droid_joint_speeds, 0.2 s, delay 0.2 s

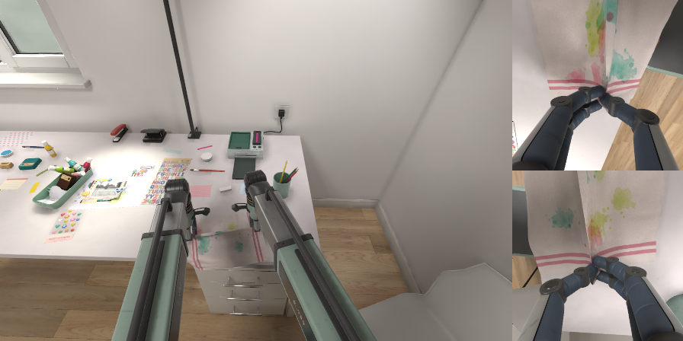R joints -20 83 153 0 -83 10, 587 21 794, 1 0 -100, 99 16 1, 0, tips 0 -8 143, 12 1 145, -12 4 144. L joints 10 82 85 0 -82 0, 545 260 794, 1 1 -100, -99 -17 -1, 0, tips 0 12 143, 12 1 145, -12 0 145. Torso joints 597. Camera 44 3 1574, 74 2 -67, 3 -100 0

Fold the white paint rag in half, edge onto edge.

[0.12, 0.15, 0.086, 0.00, -0.15, 0.21, 1.00, 0.000, 0.000, 0.000, 0.000, 0.000, 0.000, 0.000, 0.000, 0.000, -0.12, 0.19, 0.184, 0.00, -0.23, -0.21, 1.00, 0.000, 0.000, 0.000, 0.000, 0.000, 0.000, 0.000, 0.000, 0.000, 0.000]
